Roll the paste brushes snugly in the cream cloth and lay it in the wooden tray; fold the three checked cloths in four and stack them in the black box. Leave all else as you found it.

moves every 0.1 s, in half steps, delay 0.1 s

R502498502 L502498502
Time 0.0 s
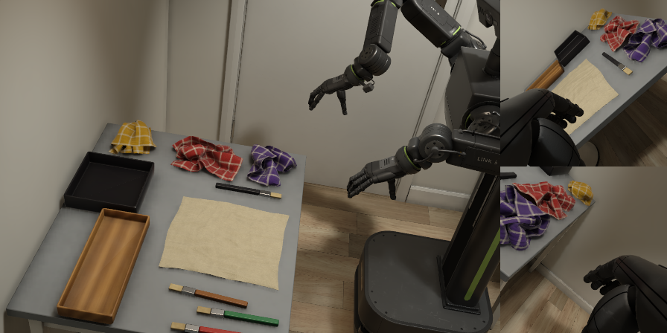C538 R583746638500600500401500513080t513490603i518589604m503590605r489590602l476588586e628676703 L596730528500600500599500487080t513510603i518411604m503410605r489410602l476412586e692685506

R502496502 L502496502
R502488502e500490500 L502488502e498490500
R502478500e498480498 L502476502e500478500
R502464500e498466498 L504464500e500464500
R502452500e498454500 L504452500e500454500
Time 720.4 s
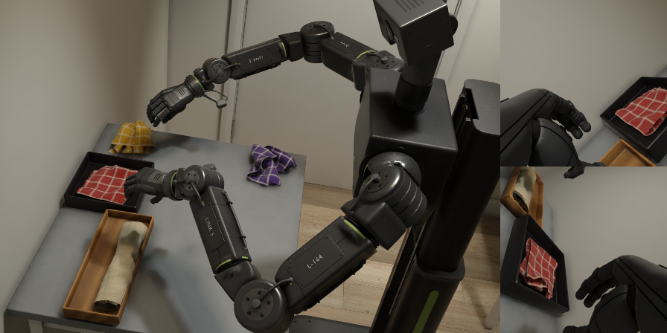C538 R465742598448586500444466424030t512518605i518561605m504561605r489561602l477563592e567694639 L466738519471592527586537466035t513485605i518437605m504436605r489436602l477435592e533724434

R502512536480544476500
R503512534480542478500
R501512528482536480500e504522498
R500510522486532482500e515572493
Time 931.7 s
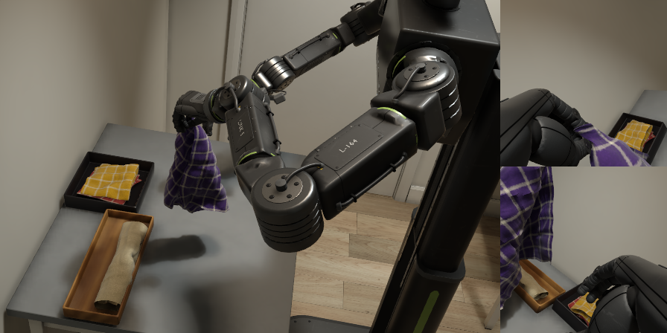C538 R505721561478588457407468482043t512512605i518567605m503568605r489568602l477570592e592674631 L490684516485595526579527445000t512458600i519456605m504455604r490459602l477457592e531647418

R491500491473514489500 L502500498500518500500
R489498489473514489500 L500498498500518500500
R491498489475514489500 L500498498500518500500
R491500491475514489500 L502498498500518500500
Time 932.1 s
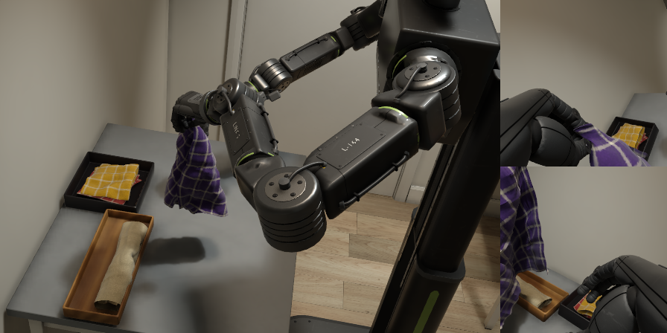C538 R503721559480582446404472494043t512512605i518567605m503568605r489568602l477570592e593676629 L490684516487596527573527438000t512458600i519456605m504455604r490459602l477457592e532645416

R491500491473514491500 L502500498500518500500
R491500491473514491500 L502498498500518500500
R491500491473514489500 L502498498500518500500
R491498489475514489500 L502498498500518500500
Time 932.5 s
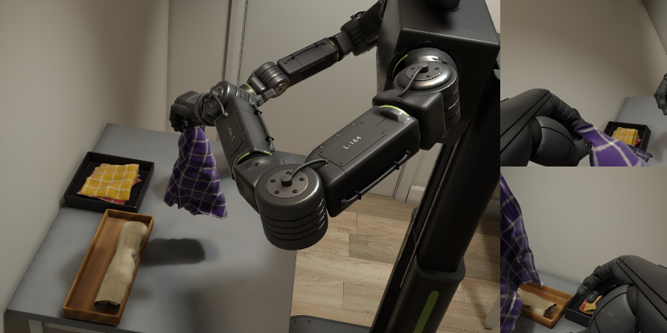C538 R502721557480574436403477505043t512512605i518567605m503568605r489568602l477570592e593679627 L490684515490596528567527431000t512458600i519456605m504455604r490459602l477457592e532643415

R491498489473516489500 L502500498500518500500
R491500489475516489500 L500498498500518500500
R491500489473514489500 L502500498500518500500e494476499
R491500491473514489500 L500498498500518500500
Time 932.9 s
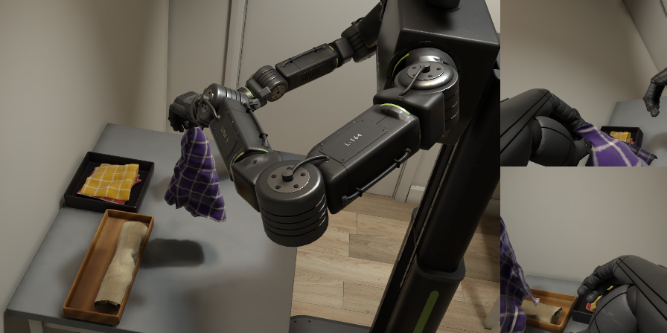C538 R500721555478566428402485515043t512512605i518567605m503568605r489568602l477570592e594682624 L490684515493596529560527424000t512458600i519456605m504455604r490459602l477457592e532641415

R491500491473514491500 L502498498500518500500
R491500491473514489500 L502498498500518500500
R491500489475514489500 L502498498500518500500
R493500489475514489500 L502498498500518500500
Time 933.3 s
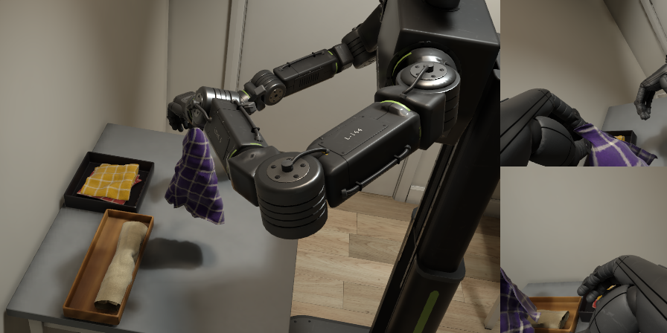C538 R498721554476556421403494524043t512512605i518567605m503568605r489568602l477570592e594684621 L490684515496596529552527419000t512458600i519456605m504455604r490459602l477457592e531637415

hold
R498498496490506497500
hold
hold
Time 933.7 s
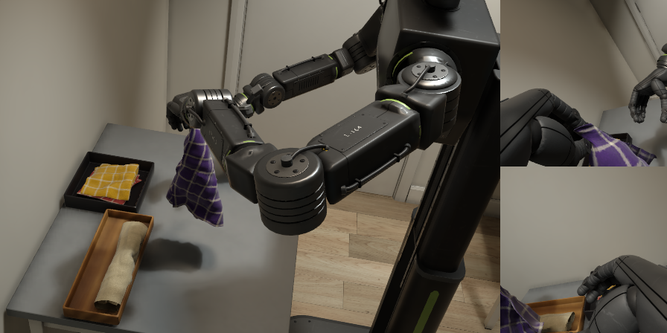C538 R497721552474550417404500530043t512512605i518567605m503568605r489568602l477570592e595687618 L490684515498596529547527416000t512458600i519456605m504455604r490459602l477457592e531635415

hold
hold
hold
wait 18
R509500489498512502500i500499500m500499500l500499500
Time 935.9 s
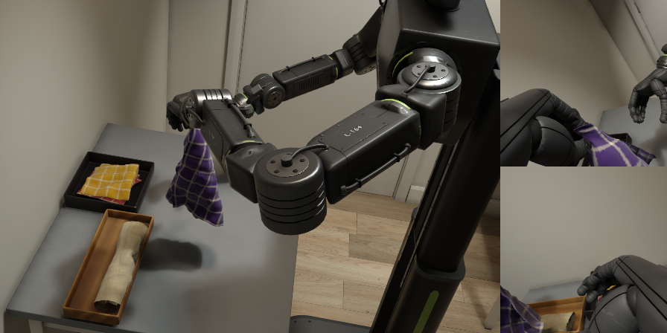C538 R497721552474549417405500530043t512512605i518567605m503568605r489568602l477570592e595687618 L490684515498596529547527416000t512458600i519456605m504455604r490459602l477457592e531635415

R518500480496524502500t500501500m501500500r500499500l500498500
R523502474496534502500t501506500i500497500m501499500 L504498500
R523504474496538502500t500502500i500498500m500498500r500498500
R519504474498540502500t501505500i500497500l500499500
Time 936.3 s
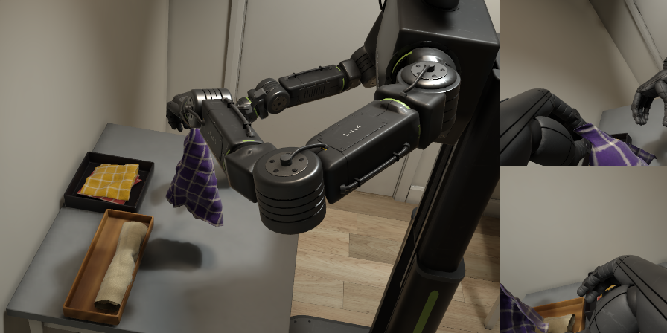C538 R498721550466548419408500538041t512513605i518566605m504567605r489567602l477568592e602693608 L490684515498596529547527416000t512458600i519456605m504455604r490459602l477457592e531635415

R515506473498540504500t500499500i500499500m500498500r500498500l500498500
R511506473496542504500t500499500e559524335
R507508473496542504500t500499500i500499500m500498500r500498500l500498500
R505506472496542502500
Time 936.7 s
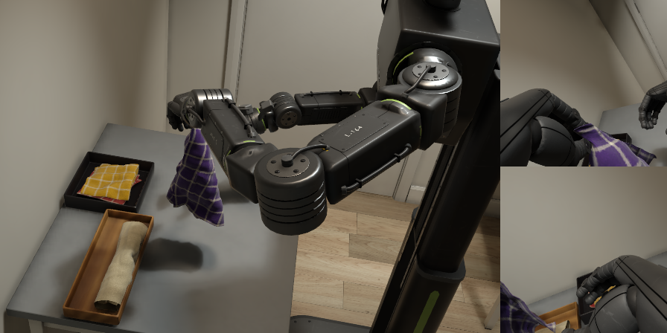C538 R500721546449546427417499557037t513515605i518564606m503565605r489565602l477566592e614700585 L490684515498596529546527416000t512458600i519456605m504455604r490459602l477457592e531635415

R505508470496538502500m499500500e526488342
R501506470498528502500t500501500m500499500e512486383
R497506472e499492432
R496504481e491500489
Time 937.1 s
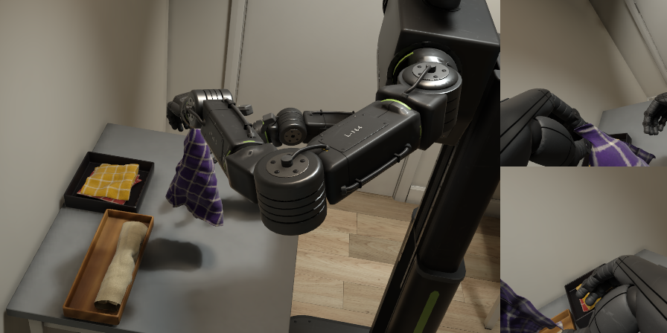C538 R500723541435543438431500572036t513515605i518563606m503564605r489564602l477565592e619700560 L490684514498596529546527416000t512458600i519456605m504455604r490459602l477457592e531635415

Re486508537
Re483512573
R502500500e477514594
Re467512609
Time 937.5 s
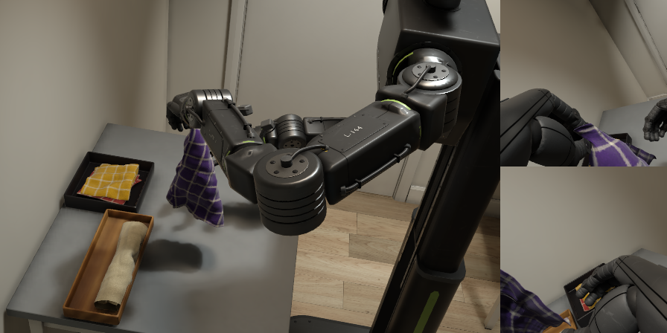C538 R499723539433543440433500574035t513515605i518563606m503563605r489564602l477565592e618700562 L490684515498596529546527416000t512458600i519456605m504455604r490459602l477457592e531635415

Re454506620
Rt500501500r500499500e441498627
R496502498e442496599
R491506491i500499500m500499500r500499500l500499500
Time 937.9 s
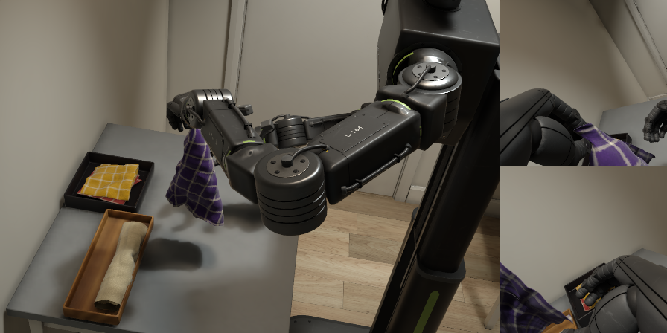C538 R499723538433543440433499574034t513516605i518563606m503563605r489564602l477565592e612701579 L490684514498596529547527416000t512458600i519456605m504455604r490459602l477457592e531635415

R482508482
R476510476t500501500i500499500r500499500
R471510471
R467512473
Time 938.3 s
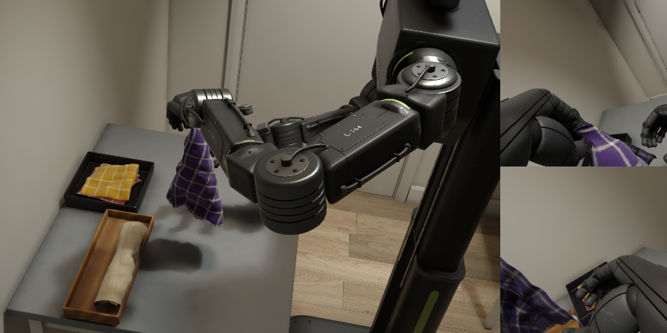C538 R496724536433543440433499574033t513516605i518562605m503562605r489562602l476564592e605702584 L490684515498596529547527416000t512458600i519456605m504455604r490459602l477457592e531635415

R472508479
R483506488
hold
R500500500
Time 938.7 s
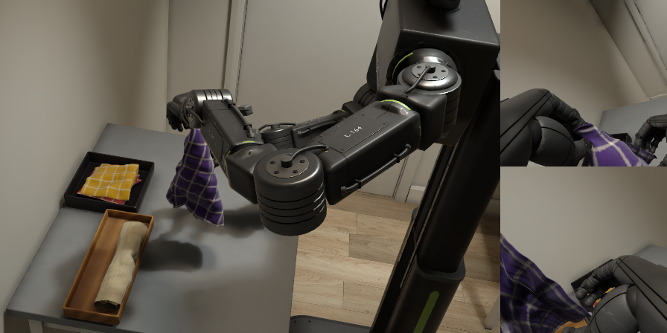C538 R491726532433543440433499574032t513517605i518562605m503562605r489562602l476564592e601702580 L490684514498596529547527416000t512458600i519456605m504455604r490459602l477457592e531635415

hold
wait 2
L502500502
hold
R502500504
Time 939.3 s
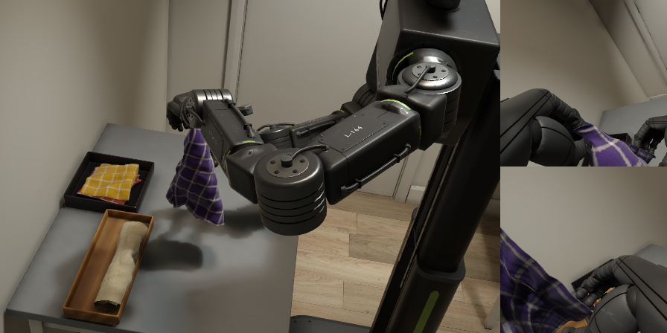C538 R491726532433543440433500574032t513517605i518562605m503562605r489562602l476564592e600702580 L490684515498596529547527416000t512458600i519456605m504455604r490459602l477457592e531635415

hold
hold
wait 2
R502496502t500502500i500498500m500499500r500499500l500499500
R502496500t500503500r500494500l500494500
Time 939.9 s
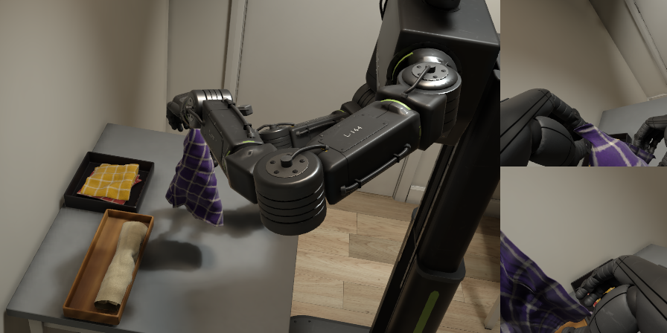C538 R491726532433543440433500574032t513517605i518562605m503562605r489562602l476564592e600702580 L490684515498596529547527416000t512458600i519456605m504455604r490459602l477457592e531635415

R500496500t500510498i500495499m500498499l500493500
R500496500t500505500i500495500m500495500l501497500
R500496500t500504500i500495500r500495500l501495500
R500496500t500502500i500496500m500496500
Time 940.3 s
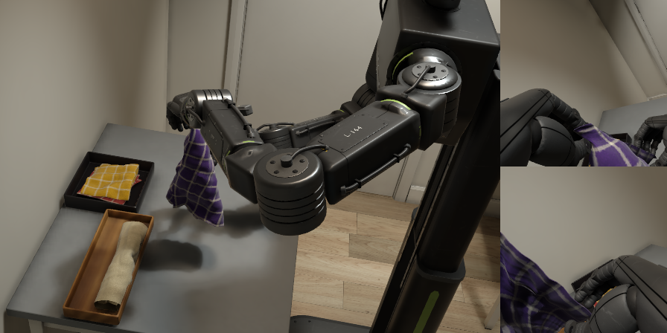C538 R491726532433543440433499574021t513524604i518556605m503558605r489556602l477558592e600702580 L490684515498596529547527416000t512458600i519456605m504455604r490459602l477457592e531635415

Ri500496500m500495500
Rt500503499m500499500l500499500
Rt500509498i500495499m500498500r500497500l500496500
R502498502t500502501i500496500m500496500r500497500
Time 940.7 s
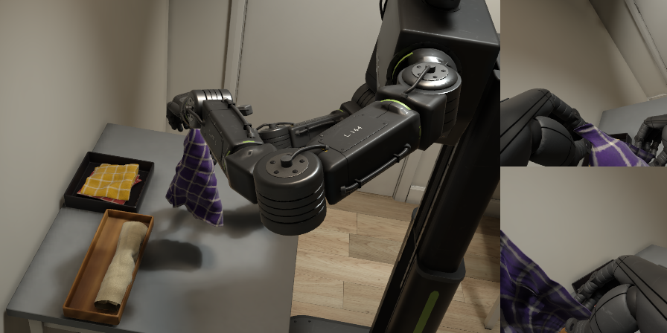C538 R491726532433543440433500574014t513526604i518552605m503554605r489553602l477555592e600702580 L490684515498596529547527416000t512458600i519456605m504455604r490459602l477457592e531635415

Rt500501501i500498500
Rm500499500r500497500l500497500
Rt501509497i500494498m500498499r500495500l500495500
Rt502517493i499490496m500496498r500495500
Rt502517493i499491497m500495498
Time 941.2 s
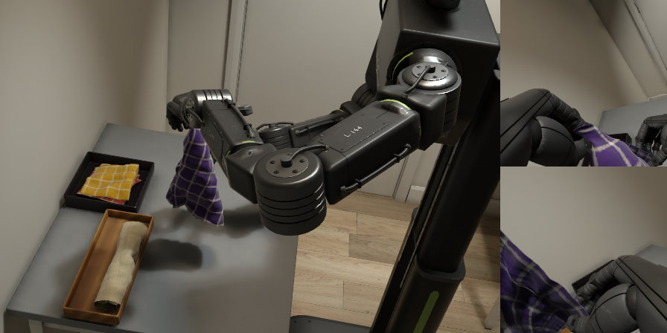C538 R490726532433543440433500574005t513531604i518548605m503551605r489548602l477549592e600702580 L490684515498596529547527416000t512458600i519456605m504455604r490459602l477457592e531635415

hold
Rt502514494i500492497
Ri500490496m500498499r500499500l500499500
hold
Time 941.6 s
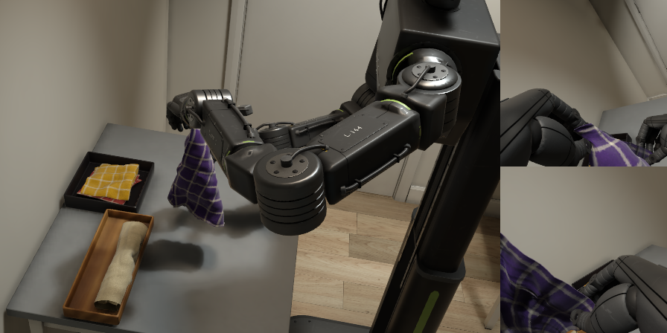C538 R490726532433543440433499574000t513536602i517547605m503547603r489545602l477546592e600702580 L490684515498596529547527416000t512458600i519456605m504455604r490459602l477457592e531635415

hold
hold
hold
hold
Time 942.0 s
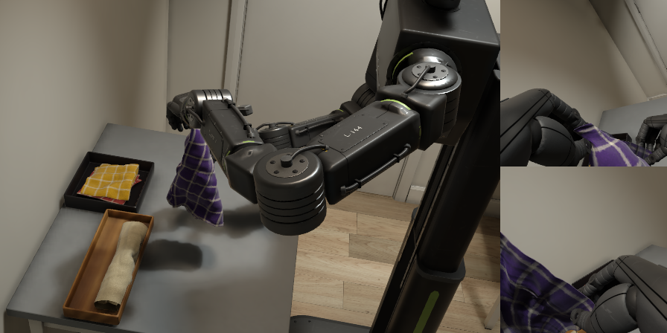C538 R490726532433543440433499574000t513537602i518547605m503547603r489544602l477545592e600702580 L490684515498596529547527416000t512458600i519456605m504455604r490459602l477457592e531635415

R502494516507494495500 L502506502500492500500
R505488533513486491500e477486570 L500512502498486500500
R503482547519480488500 L500518504498478498500
R505482551521478488500 L498520504498476498500
R505482551521476486500 L498522504496474498500
